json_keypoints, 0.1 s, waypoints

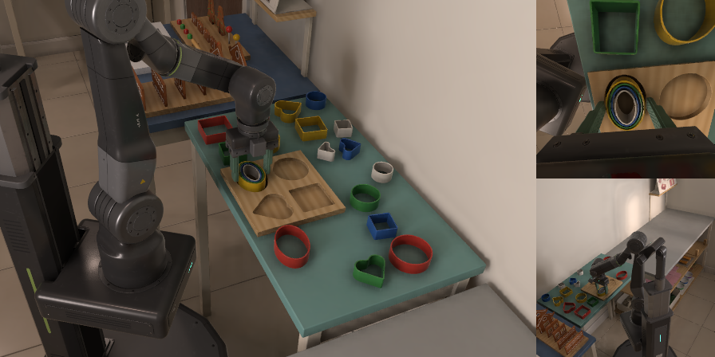R 286 207 35, 0 0 -100, 83 56 0, 69. Base. Camera 480 -819 877, -11 76 -64, 98 18 4
{"arm": {"points": [285.9, 207.4, 154.7, 248.8, 181.8, 34.9, 322.8, 232.0, 34.6]}, "base": [0.0, 0.0, 0.000]}

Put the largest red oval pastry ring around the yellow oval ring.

{"arm": {"points": [286.0, 207.0, 155.9, 249.1, 181.7, 36.0, 322.9, 231.7, 35.8]}, "base": [0.3, 0.7, 0.000]}
